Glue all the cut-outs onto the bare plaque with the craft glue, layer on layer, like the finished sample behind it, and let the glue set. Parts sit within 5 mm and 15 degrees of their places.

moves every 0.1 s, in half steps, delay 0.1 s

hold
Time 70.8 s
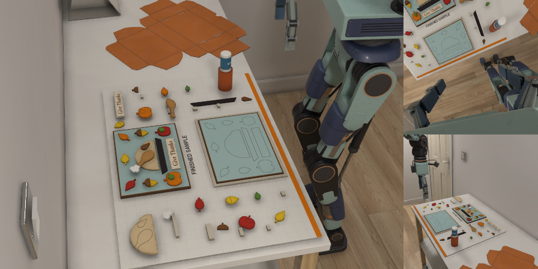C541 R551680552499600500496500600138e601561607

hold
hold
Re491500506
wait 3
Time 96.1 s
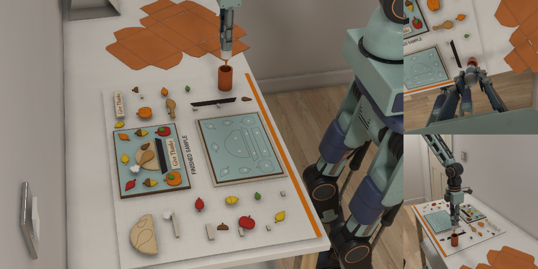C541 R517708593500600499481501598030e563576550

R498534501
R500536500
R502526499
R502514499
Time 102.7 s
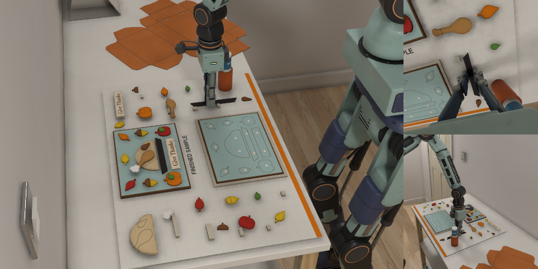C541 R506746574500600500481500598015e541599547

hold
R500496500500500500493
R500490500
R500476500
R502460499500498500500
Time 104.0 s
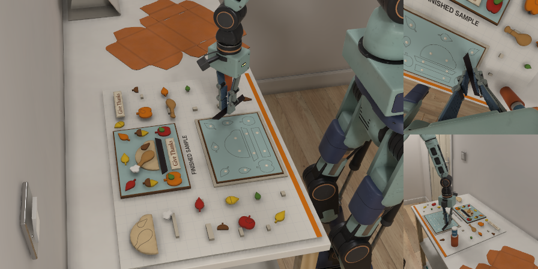C541 R519735549500600501418499557015e553585539

R555500401499410498500
R547502413498418501500
R536504433498436499500
R524510457499460498500
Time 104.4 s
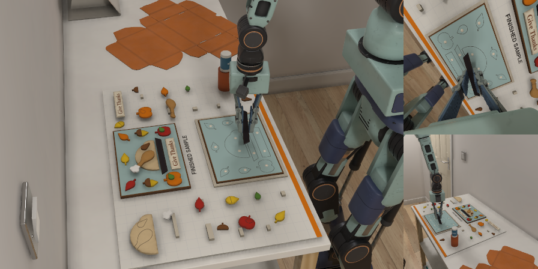C541 R530735529499600500400499494015e557581531

R511514479499482498500
R504516493498494501500
R500512500
R501508502
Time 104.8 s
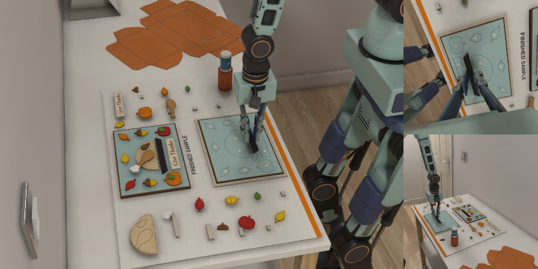C541 R532738524500600500402500481015e556583528

hold
hold
hold
R499504498
R501508496
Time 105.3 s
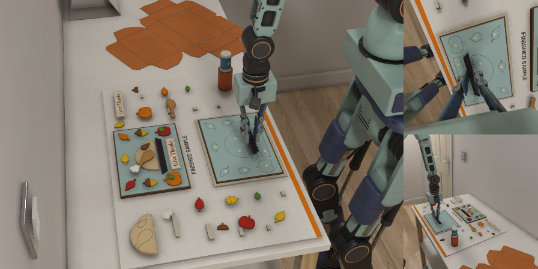C541 R532739524500600500402500481015e555584529

R503518495
R503524495
R501520498
R500512500
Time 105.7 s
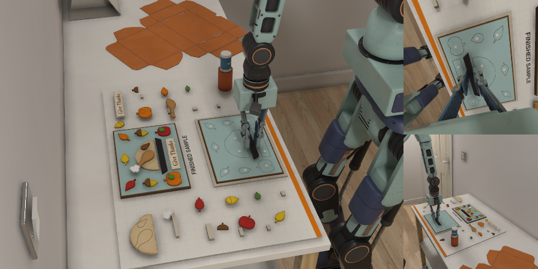C541 R533743523500600500402500481015e553586528

hold
R500500500502500499510
R500500500502500499507
R500500500500500500500
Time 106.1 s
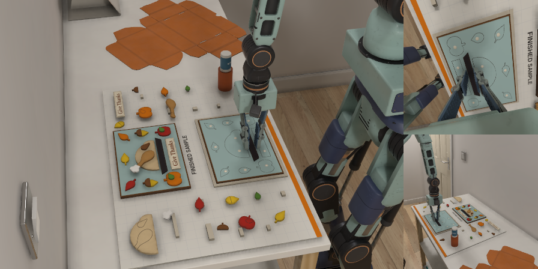C541 R532744523500600501402500481023e552588527

hold
R500500500
hold
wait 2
R500494500
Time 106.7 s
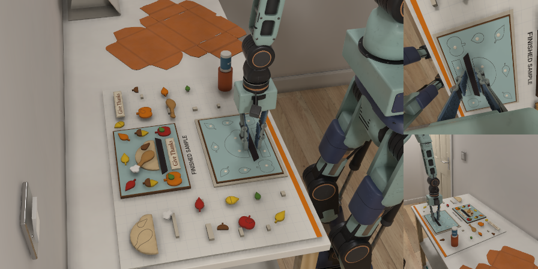C541 R532744523500600500402500481022e552588527

R500484500
R501468498
R502460491500504500500
R506468469500512500500
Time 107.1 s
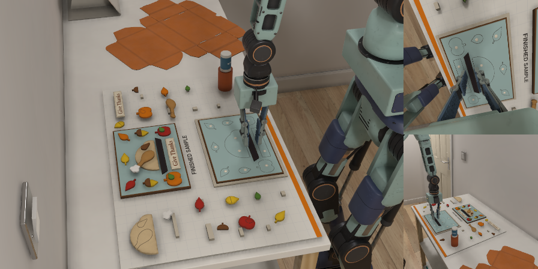C541 R533739523500600500402500482022e555585527

R512484443500520500512
R517494415500532500500
R522498395500540500500
R526500386501544498500e545510403
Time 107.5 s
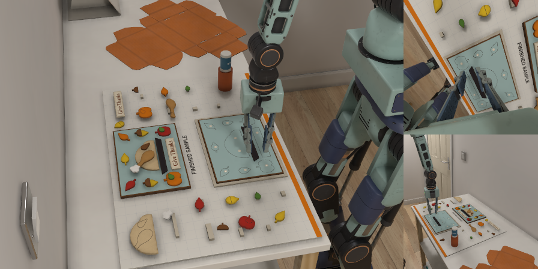C541 R535735508500600500400500501034e562581519

R524500380500546500500e553514403
R524500378500546500500
R525500384500544500500
R523502391500542500500
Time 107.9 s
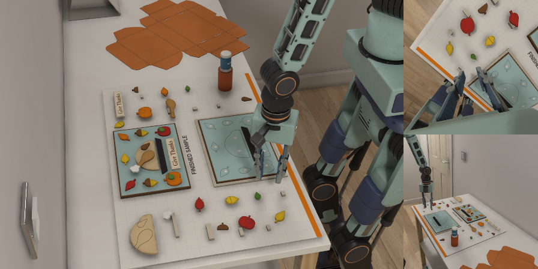C541 R541735483500600501406500534034e573584498

R520504404498536501500
R514508434498524501500
R507512465498514501500
R502514485
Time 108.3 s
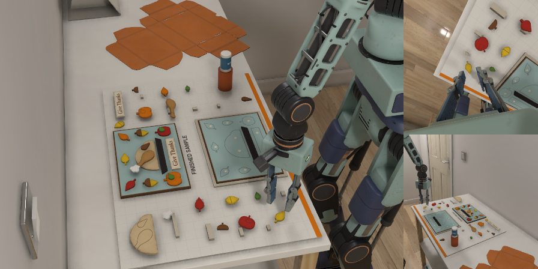C541 R545737465500600501416500555034e582589485

R501514496500502500500
R500510500
R500506500
hold
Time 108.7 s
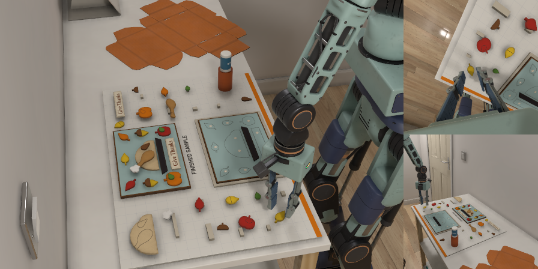C541 R545739463500600501418500557034e582591483

hold
hold
R500504500500502500500
R500512500
R499522498500504500500
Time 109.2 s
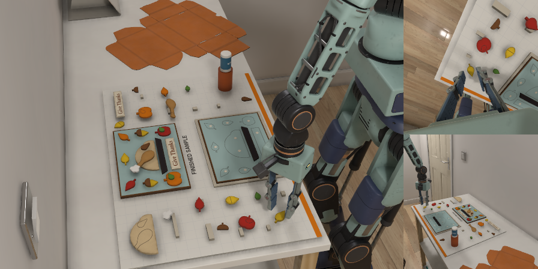C541 R545740463500600501418500557034e581592483

R499530498498508501500
R499526498498508501500
R500516500
hold
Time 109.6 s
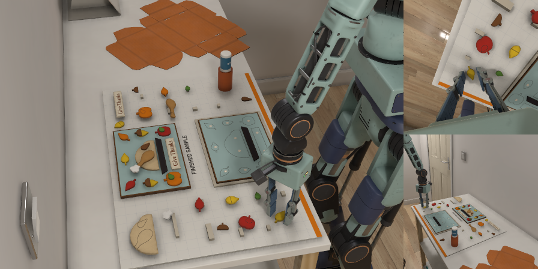C541 R545746463500600500421500561034e579596481

R500502500
hold
hold
R500502500499500498480
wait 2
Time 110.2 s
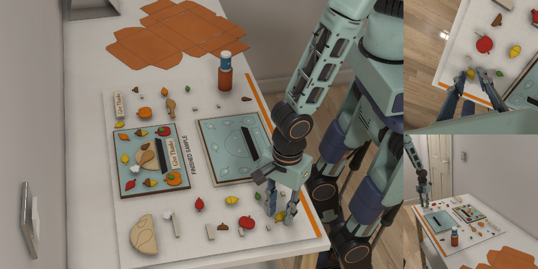C541 R544746463500600500421500561031e578596481

R501502498500500500500
hold
hold
R500496500500500500493
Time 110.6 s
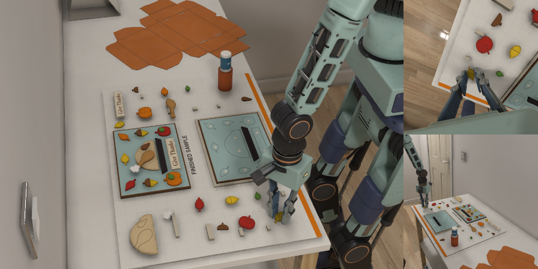C541 R545746463500600500421500561021e578596481

R500490500
R501476502e519486501
R501458502e527472509
R494454510500496500500
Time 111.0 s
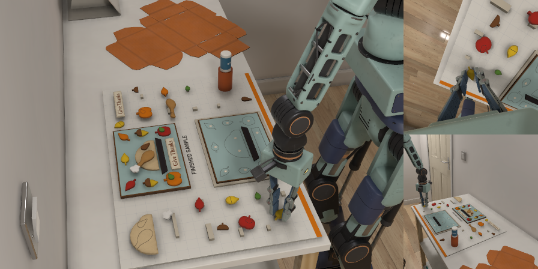C541 R545742463500600500421500561021e580594482

R484466525502490499500
R469482547500480500500
R455492572500470500500
R443496591500464500500
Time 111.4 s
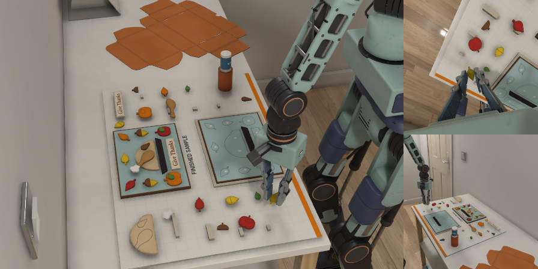C541 R540736471500600500414500552021e580588487

R438500601499460498500
R438500601500458500500
R438498601500458500500
R436498604500458500500e450500571
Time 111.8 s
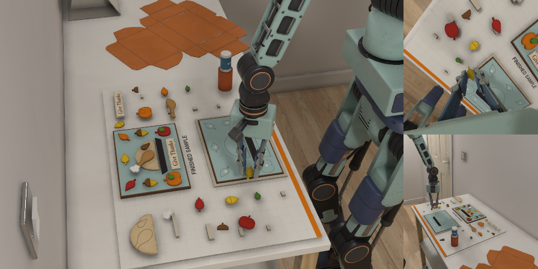C541 R527735493500600500403500524021e566586503

R436498604500458500500
R441500598501460502500
R445500589501464502500
R458504569501472502500
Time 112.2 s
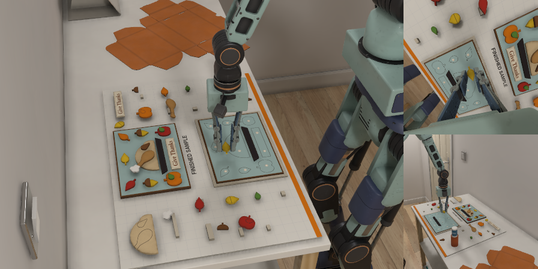C541 R512735517500600500400500490021e554587523

R474510542502482501500
R487514520502492499500
R493516506500498500500
R498512501
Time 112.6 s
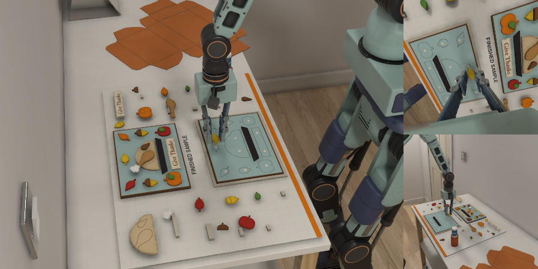C541 R508737523501600500402501482021e550589527

R502508499
R502504499
hold
hold
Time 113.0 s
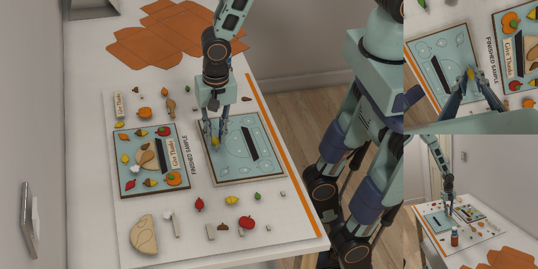C541 R508739523500600500402500482021e549591527

hold
R500504500
R500508500
R499516498
R501522498
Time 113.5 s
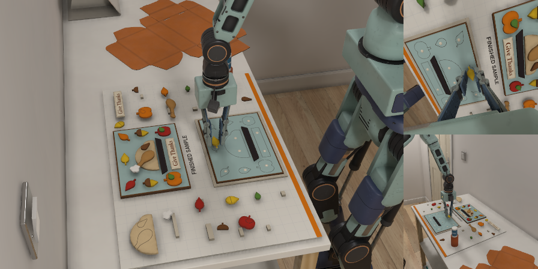C541 R508740523500600500402500482021e549591527

R502520499
R500512500
hold
R500502500500500500510
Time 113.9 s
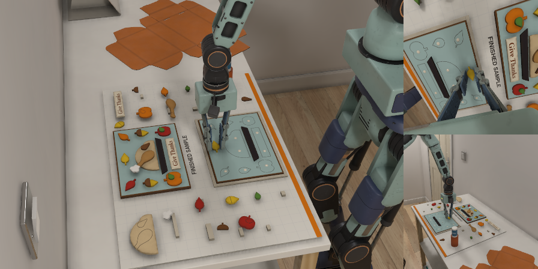C541 R508744523500600500402500482021e547594527

R500502500500500500507
hold
hold
hold
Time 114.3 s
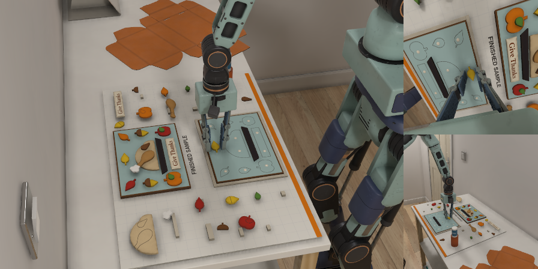C541 R508744523500600500402500482028e546594527

hold
R500494500
R500484500
R498470501
R493460504500504500500
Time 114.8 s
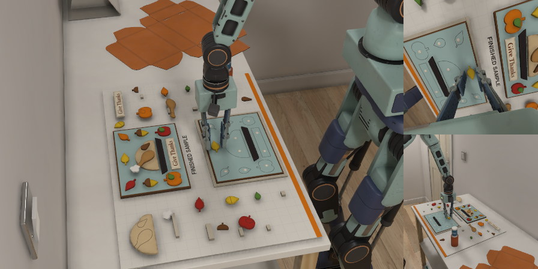C541 R508742523500600500402500482028e547593527

R477468516500516500500
R458482530498528501540
R434496546496544499540
R416500557496556499540e467534523
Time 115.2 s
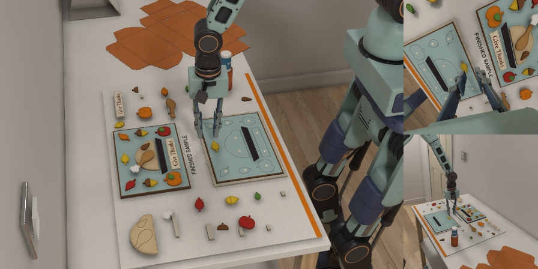C541 R502736527500600499400500497030e549590529

R405502564496560501540e464542522
R401502565494564502540e463546524
R402502569495564503540
R400500570497564505540
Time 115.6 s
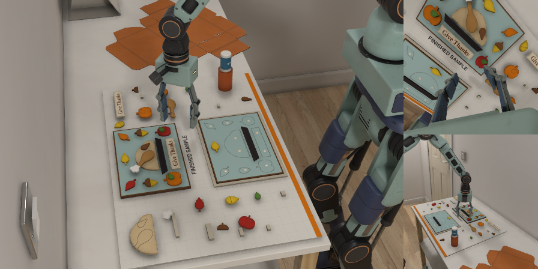C541 R481736542499600495410501543080e542599535

R404500567497564505540
R402500567497564505530
R402502569497562505500
R404502567498562507500
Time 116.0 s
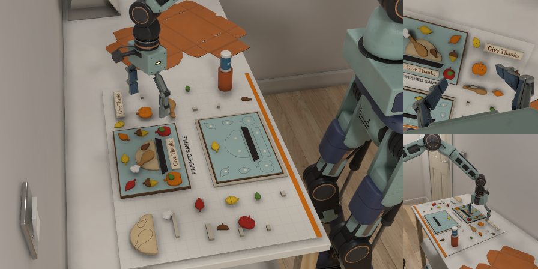C541 R460736557494600495440501580132e534612540

R411504561500558506500
R423504551500548506500
R449510534500532506500
R471516522501518504500
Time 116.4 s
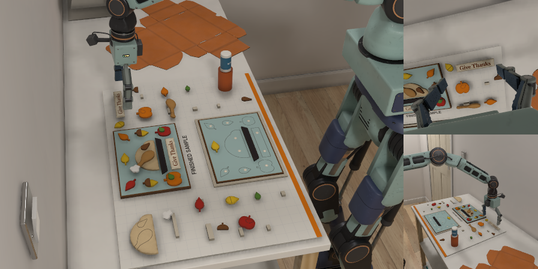C541 R442737569490599497476501597131e528631547

R487518507501508502500
R494518502
R498512501
R500506500
